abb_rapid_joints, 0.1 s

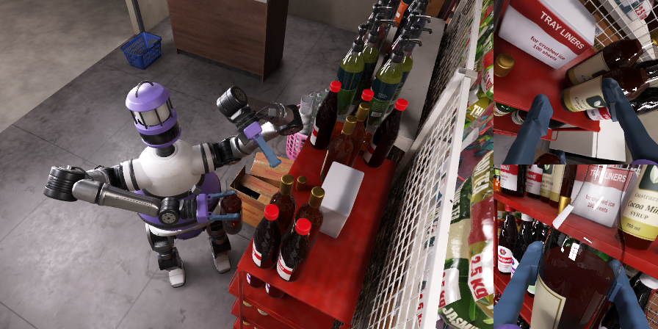R joints 146 10 -121 107 -59 -26 -160, 398 183 1407, 19 98 0, 98 -19 0, 72. L joints 155 41 -86 91 -98 115 124, 398 307 1594, 78 36 -51, 60 -19 77, 61. Torso joints 318. Camera 928 51 2326, -58 19 -79, 30 95 1
T_ROB_R: MoveAbsJ [146.0,9.6,-121.0,107.4,-58.9,-25.6,-160.0], vmax, fine, tool0;
T_ROB_R: g_MoveTo 72.1;
T_ROB_L: MoveAbsJ [154.7,41.3,-86.0,91.1,-98.2,115.1,124.1], vmax, fine, tool0;
T_ROB_L: g_MoveTo 61.0;
Set_torso [318.4];

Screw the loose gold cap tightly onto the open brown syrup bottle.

T_ROB_R: MoveAbsJ [144.5,8.0,-123.5,109.5,-56.8,-30.2,-164.1], vmax, fine, tool0;
T_ROB_R: g_MoveTo 62.3;
T_ROB_L: MoveAbsJ [155.0,43.1,-90.6,87.9,-91.4,115.3,135.2], vmax, fine, tool0;
